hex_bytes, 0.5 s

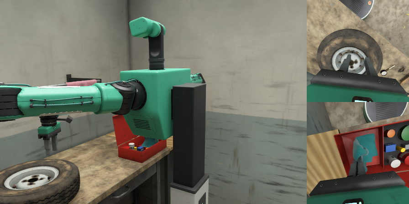R -23 526 1705, 0 100 0, -54 0 -84, 3. L -472 401 1040, 0 100 1, -12 0 -99, 44. Base. Camera 656, 0 17 98, 100 2 0

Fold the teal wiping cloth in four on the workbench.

7FE86D6D0800800800F908008008008008008009A8800800800
